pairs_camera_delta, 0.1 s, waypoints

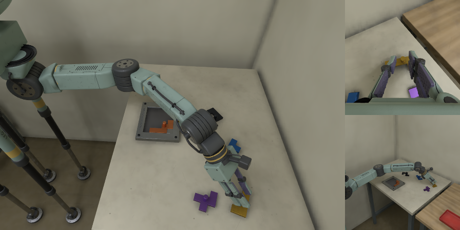R 199 225 601, 54 80 26, -59 58 -56, 30. Camera 643, 2 -68 -73

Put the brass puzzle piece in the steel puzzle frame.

position x=+8 y=+12 z=+4 rotation rx=+0.0 ry=+0.1 rz=-0.2
